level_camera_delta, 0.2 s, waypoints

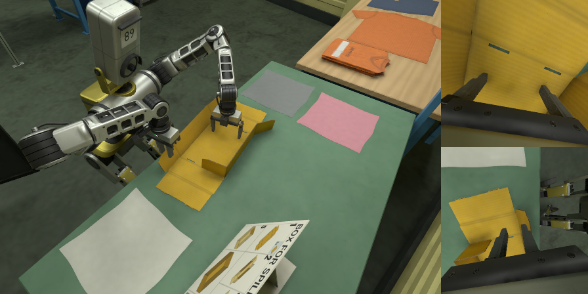R -179 687 567, 0 100 0, -86 0 50, 29. L 40 788 764, 0 100 0, 93 0 -36, 109. Base. Camera 1622, 1 76 65, 100 -2 0

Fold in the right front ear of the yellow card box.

R467507518499500498497 L501513500500499500501
